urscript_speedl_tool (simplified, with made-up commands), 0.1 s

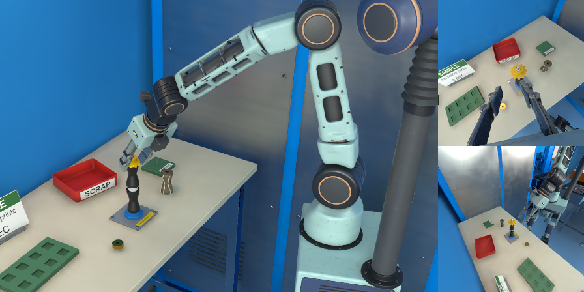R -184 791 1322, -35 84 42, 76 0 65, 47. Base. Camera 1865, 2 49 87, 100 -4 0

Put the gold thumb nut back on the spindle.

speedl(in_tool([-0.119, -0.104, 0.126, 0.10, -0.65, -0.17]), a=5)
rq_move(163)
set_base([0.000, 0.000, 0.00])
